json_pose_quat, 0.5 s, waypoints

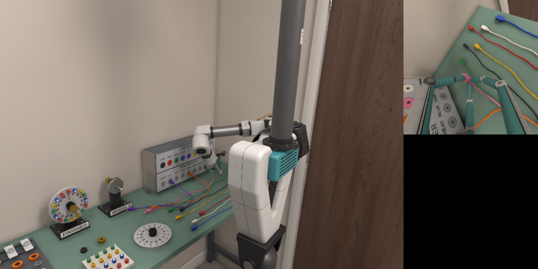R 514 -499 80, 9 -66 -74, -11 73 -67, 12, tips 0 -22 200, 6 1 200, -9 1 200. Base. Camera -272 614 716, 61 -74 -29, -77 -64 2
{"arm": {"position": [0.514, -0.499, 0.080], "rotation": [0.024, -0.068, 0.931, -0.358], "gripper": 0.012, "thumb": [0.000, -0.022, 0.200], "index": [0.006, 0.001, 0.200], "middle": [-0.009, 0.001, 0.200]}, "base": [0.000, 0.000, 0.000]}

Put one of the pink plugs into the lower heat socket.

{"arm": {"position": [0.544, -0.478, 0.079], "rotation": [0.124, -0.331, 0.873, -0.336], "gripper": 0.024, "thumb": [0.000, -0.023, 0.200], "index": [-0.017, -0.001, 0.191], "middle": [0.017, -0.002, 0.190]}}
